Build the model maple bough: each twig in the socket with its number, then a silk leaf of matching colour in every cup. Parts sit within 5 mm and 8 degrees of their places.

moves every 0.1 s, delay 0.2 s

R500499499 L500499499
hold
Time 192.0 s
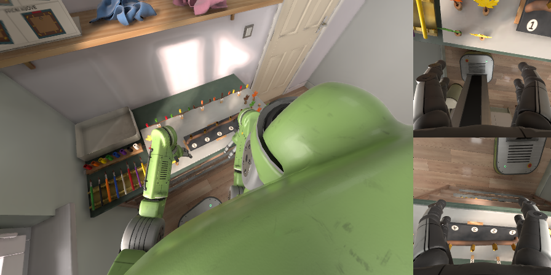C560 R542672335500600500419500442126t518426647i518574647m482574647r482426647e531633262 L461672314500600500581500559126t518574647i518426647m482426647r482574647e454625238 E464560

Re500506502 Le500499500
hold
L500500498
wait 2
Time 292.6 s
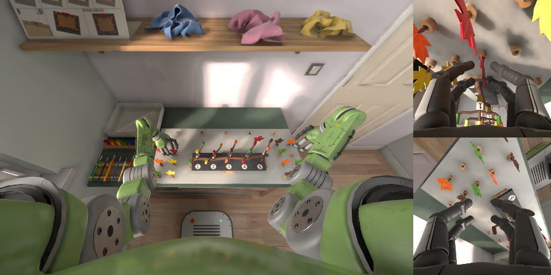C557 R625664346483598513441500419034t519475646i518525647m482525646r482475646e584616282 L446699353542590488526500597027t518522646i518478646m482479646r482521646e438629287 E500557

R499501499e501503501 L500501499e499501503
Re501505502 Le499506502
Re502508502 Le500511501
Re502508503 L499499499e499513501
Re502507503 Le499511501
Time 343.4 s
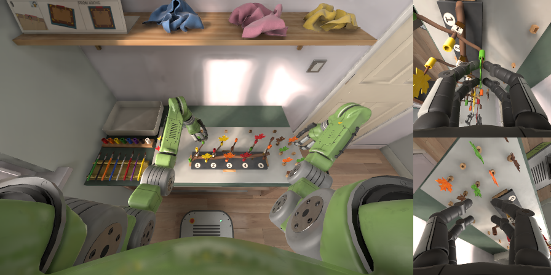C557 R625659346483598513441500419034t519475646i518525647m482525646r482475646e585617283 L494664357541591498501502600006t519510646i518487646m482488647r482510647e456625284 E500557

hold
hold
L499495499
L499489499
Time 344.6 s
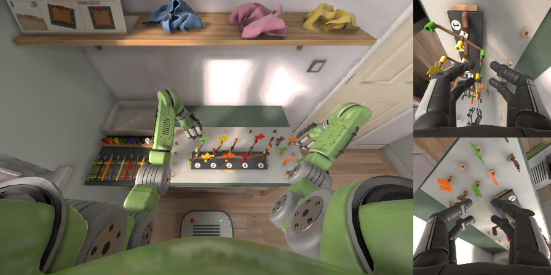C557 R625659346483598513441500419034t519475646i518525647m482525646r482475646e584617283 L484654357542591498500502600027t519522646i518478646m482478647r482522647e452621284 E500557

L448522497501500500500
L449524496501500500500
L450525496501500500500
L450526496
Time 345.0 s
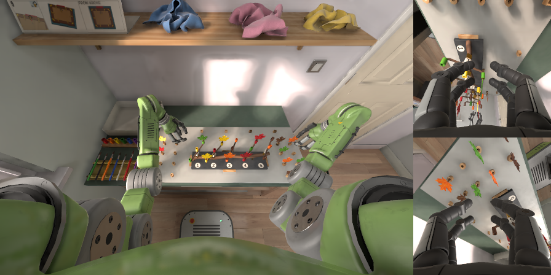C557 R625659346483598513441500419034t519475646i518525647m482525646r482475646e585617283 L463662356543590499500501600027t519522646i518478646m482478647r482522647e445623282 E500557

L451528497501500499500
L452530497
L455531497
L458532496
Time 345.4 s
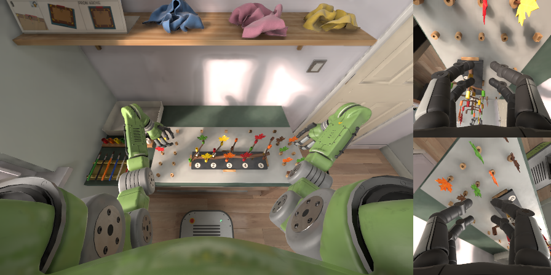C557 R625659346483598513441500419034t519475646i518525647m482525646r482475646e585617283 L443673354544590499500500600027t519522646i518478646m482478647r482522647e438624281 E500557

L469532497
L483530498
L494525499
L499519499
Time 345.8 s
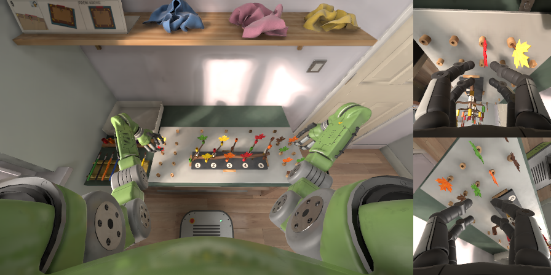C557 R625659346483598513441500419034t519475646i518525647m482525646r482475646e585617283 L426686353545589499501500600027t519522646i518478646m482478647r482522647e431625284 E500557

L500511499
L500505499
hold
hold
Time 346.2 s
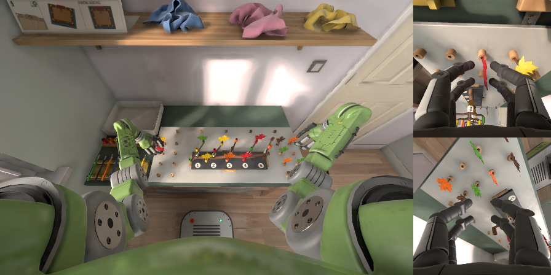C557 R625659346483598513441500419034t519475646i518525647m482525646r482475646e585617283 L425695353544590500500500600027t519522646i518478646m482478647r482522647e430627285 E500557

hold
Lt500496500i500504500m500505500r500494499
hold
Lt500496500i500504500m500505500r500494500
Lt500496500i500504500m500505500r500495500
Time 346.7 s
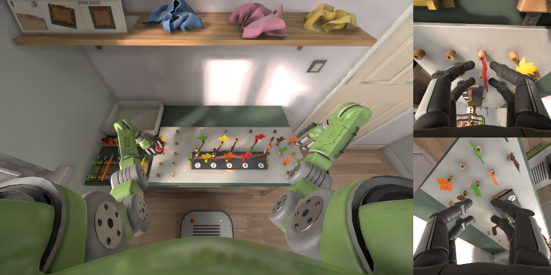C557 R625659346483598513441500419034t519475646i518525647m482525646r482475646e585617283 L425695354544590500500500600024t519520646i518480646m482480647r482520647e430627285 E500557

Lt500496500i500504500m500505500r500495500
Lt500496500i500504500m500505500r500495500
Lt500496500i500504500m500505500r500495500
Lt500496500i500504500m500505500r500495500
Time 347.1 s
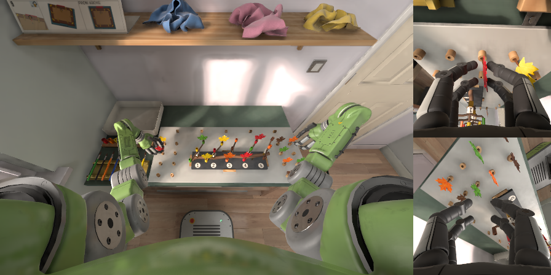C557 R625659346483598513441500419034t519475646i518525647m482525646r482475646e585617283 L425695354544590500500500600014t519515646i518485646m482486647r482513647e430627285 E500557

Lt500496500i500504500m500505500r500495500
Lt500496500i500505500m500506500r500495500
Lt500496500i500505500m500505500r500495500
Lt500496500i500505500m500501499r500499499
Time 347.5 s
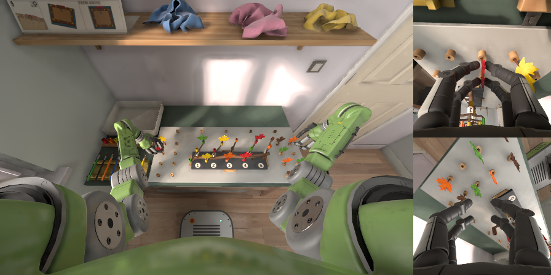C557 R625659346483598513441500419034t519475646i518525647m482525646r482475646e585617283 L425695354544590500500500600005t519510646i518489646m482491647r482508647e430627285 E500557

Lt500496500i500505500
Lt500498499i500504498m500507497r500493497
L500496499t500495497i500509495m500513495r500488495
L500490499i500509495m500513495r500487495
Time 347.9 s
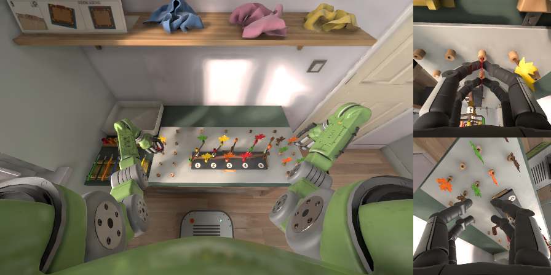C557 R625659346483598513441500419034t519475646i518525647m482525646r482475646e585617283 L425695354544590500500500600000t519507647i518492647m482492647r482508647e430627285 E500557

L500484499t500494497r500489495
L500480498
L505475497500498500500
L514469496499495501500
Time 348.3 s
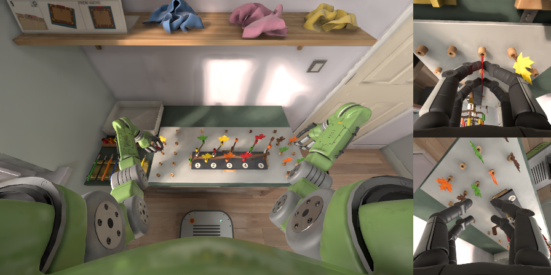C557 R625659346483598513441500419034t519475646i518525647m482525646r482475646e585617283 L425691353544590500500500600000t519507646i518493646m482494647r482506647e430626284 E500557

L526465495499493501500
L537464493498490502500
L545466491498488502500
L549468490498486502500
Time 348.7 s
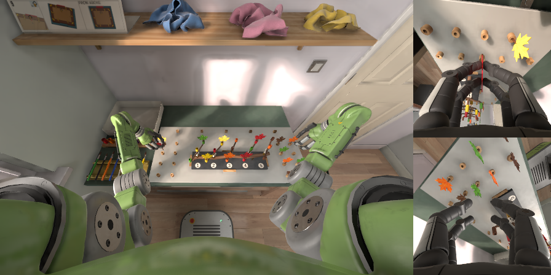C557 R625659346483598513441500419034t519475646i518525647m482525646r482475646e585617283 L432678352542591503492500600000t519506646i518493646m482494647r482506647e434626280 E500557

L550471490498484502500
L550472491498483502500
L551474491499483501500e517502485
L551475490499483501500e516501487
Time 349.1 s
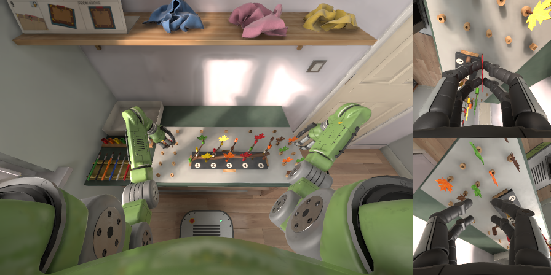C557 R625659346483598513441500419034t519475646i518525647m482525646r482475646e585617283 L452665349537593509471502596000t519506646i518493646m482494647r482506647e443628271 E500557

L552476490499483501500e515500490
L552477490499483501500
L552478490500483500500
L552480489500484500500
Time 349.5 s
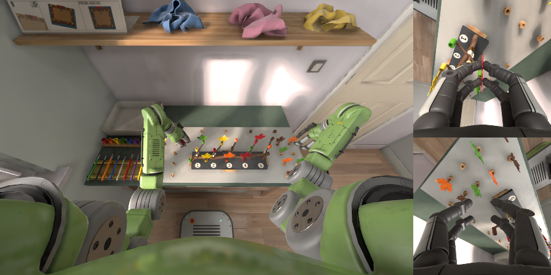C557 R625659346483598513441500419034t519475646i518525647m482525646r482475646e585617283 L473655346531594517449501586000t519506646i518493646m482494647r482506647e450629265 E500557

L552482490500485499500
L552483490500487499500
L547488491500490499500
L539493492500492499500
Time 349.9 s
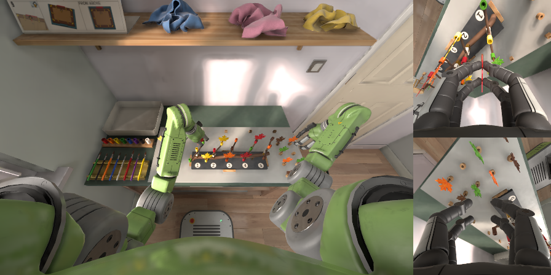C557 R625659346483598513441500419034t519475646i518525647m482525646r482475646e585617283 L495647342525594523431501572000t519506646i518493646m482494647r482506647e456629265 E500557

L527501494500495499500
L513508497
L503509498
L499504499501500500500
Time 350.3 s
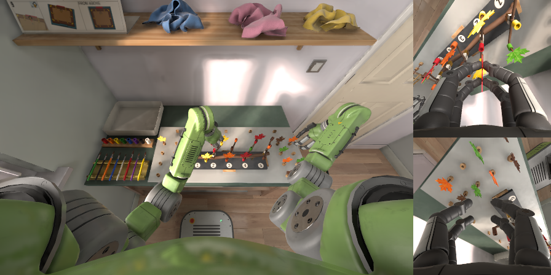C557 R625659346483598513441500419034t519475646i518525647m482525646r482475646e584617283 L510646339523594526424501565000t519506646i518493646m482494647r482506647e462628267 E500557

hold
hold
hold
L499504499
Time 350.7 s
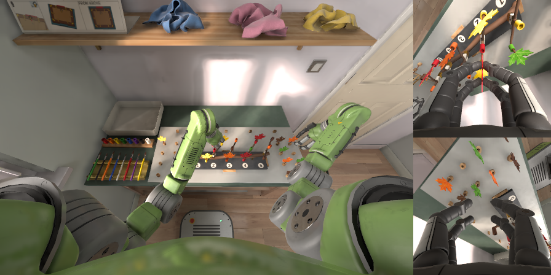C557 R625659346483598513441500419034t519475646i518525647m482525646r482475646e585617283 L510648339523594526424500565000t519506646i518493646m482494647r482506647e463630266 E500557

L499508500
L499510500500500499500
L498509499501500499500
L497508497502500498500
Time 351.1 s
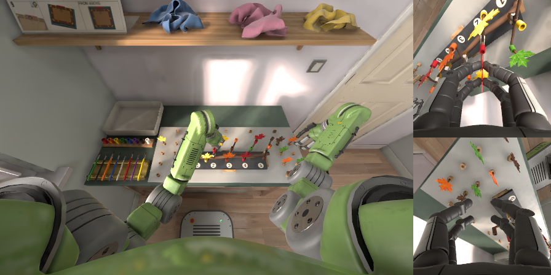C557 R625659346483598513441500419034t519475646i518525647m482525646r482475646e584617283 L510650340523594526424500565000t519506646i518493646m482494647r482506647e462630266 E500557

L498508496503500498500
L498508497503500498500
L498507497503500498500
L498507498502500498500t500494497m500511496r500489496
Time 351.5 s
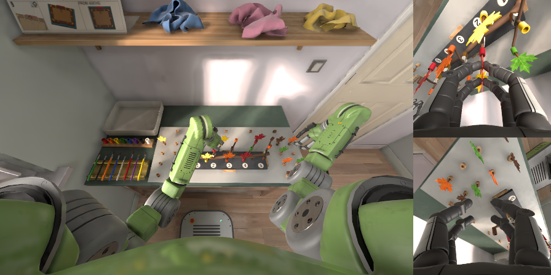C557 R625659346483598513441500419034t519475646i518525647m482525646r482475646e585617283 L510654339525592529424500565000t519506646i518493646m482494647r482506647e461633263 E500557

L498505499
L498503499501500499500
hold
hold
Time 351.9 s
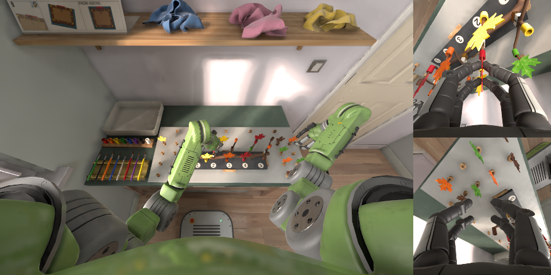C557 R625659346483598513441500419034t519475646i518525647m482525646r482475646e585617283 L510656339527591531424501565000t519506646i518493646m482494647r482506647e459635261 E500557

hold
hold
Lt500496498i500506497m500508496r500492496
Lt500499499i500502499m500503499r500497499
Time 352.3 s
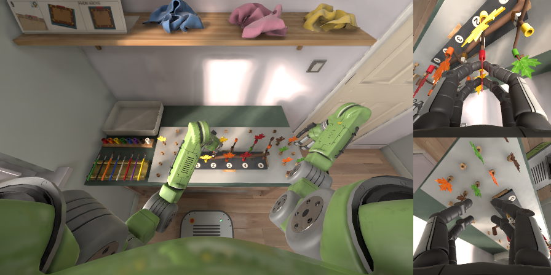C557 R625659346483598513441500419034t519475646i518525647m482525646r482475646e585617283 L510656339527591532424501565000t519506646i518493646m482494647r482506647e458636260 E500557

Lt500501500i500499500m500499500r500501500
Lt500501500i500499500m500499500r500501500
Lt500502500i500498500m500498500r500502500
Lt500502500i500498500m500498500r500502500
Lt500506500i500494500m500493499r500507499
